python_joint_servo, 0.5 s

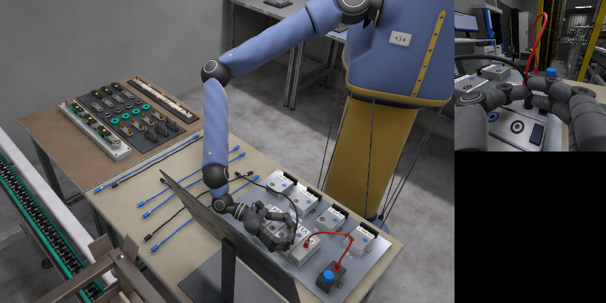R joints 38 56 -65 82 -27 52 126, 748 -260 86, 14 98 -14, 99 -15 -3, 0, tips 0 -14 159, 15 4 161, -15 12 160. Torso joints 870. Base. Camera 1529 -246 1087, -73 -23 -65, -31 95 2
arm.servo_j([0.666, 0.981, -1.131, 1.426, -0.478, 0.910, 2.199])
arm.gripper.move(0.000)
arm.move_thumb(0.000, -0.014, 0.159)
arm.move_index(0.015, 0.004, 0.161)
arm.move_middle(-0.015, 0.012, 0.160)
torso.move(0.870)
base.move(0.000, 0.000, 0.000)

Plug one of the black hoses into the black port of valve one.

arm.servo_j([0.667, 0.982, -1.132, 1.427, -0.480, 0.908, 2.201])
arm.gripper.move(0.025)
arm.move_thumb(0.000, -0.024, 0.158)
arm.move_index(0.015, 0.022, 0.160)
arm.move_middle(-0.015, 0.022, 0.160)
